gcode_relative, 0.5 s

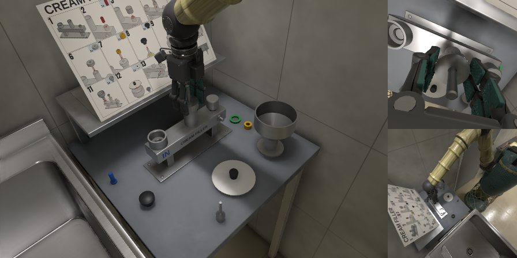R 789 -349 181, 1 1 -100, -2 -100 -1, 52. Camera 341 87 666, 51 -51 -69, -75 -66 -7

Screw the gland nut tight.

G91 G1 X0.3 Y0.4 Z-1.3 A-0.1 B0.4 C-59.7 S46.9
